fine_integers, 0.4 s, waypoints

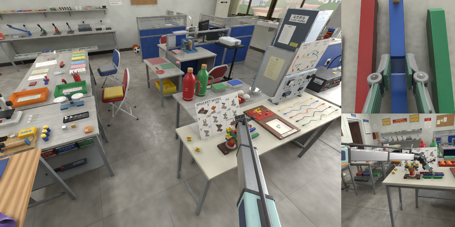R 1086 7 27, 46 -36 -81, -62 -78 0, 19. Base. Camera 33 206 926, 71 32 -63, 42 -91 0
108595,657,2661,26554,-9224,8550,1929,0,0,0

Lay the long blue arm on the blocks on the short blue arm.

107140,1368,15249,26549,-9230,8541,18,-6,11,1
